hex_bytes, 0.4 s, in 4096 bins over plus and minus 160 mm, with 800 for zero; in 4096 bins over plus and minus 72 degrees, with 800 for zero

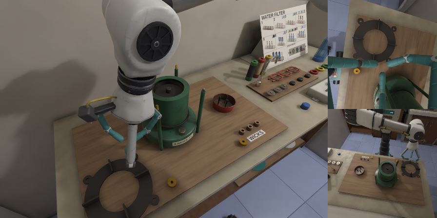R -109 347 226, -28 96 2, -16 -7 99, 24, tips 0 -18 167, 16 9 167, -16 10 167. Camera 1322, -3 69 72, 100 5 0

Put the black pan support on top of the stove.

6F579DBDF7E08696E1E9480081E7E77DC7E97F282A7E87F3
